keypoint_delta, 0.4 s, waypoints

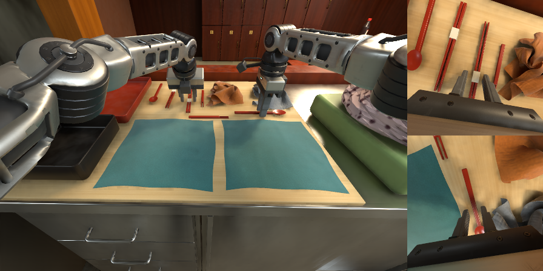R 192 299 488, 0 100 0, 3 0 100, 27. L -55 295 566, 0 91 42, 100 0 0, 34. Base. Head 0 40. Camera 314, 0 64 77, 100 0 0

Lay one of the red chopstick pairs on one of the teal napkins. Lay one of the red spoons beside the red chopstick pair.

R500503500500500499500499499 L500504501501499500501499500 B500500500
